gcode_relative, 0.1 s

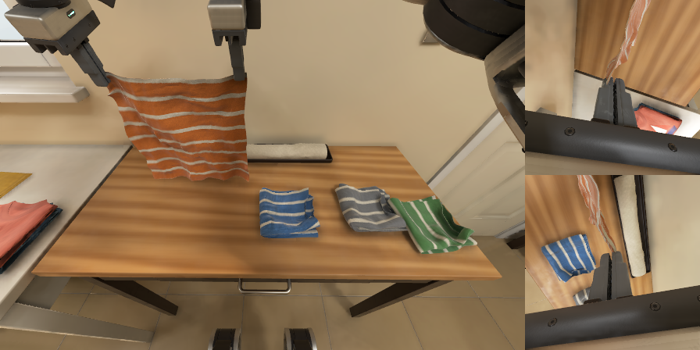R 523 46 1140, 25 -1 -97, 97 -1 25, 2. L 523 328 1129, 24 9 -97, -97 1 -24, 2. Base. Head 0 46. Camera 121 0 1260, 70 0 -72, 0 -100 0

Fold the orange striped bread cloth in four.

T1 G91 G1 X-3.4 Y0.0 Z-7.3 A0.0 B0.9 C0.0 S0.0
T2 G91 G1 X-3.5 Y-0.3 Z-7.1 A-0.2 B0.7 C-0.1 S2.1
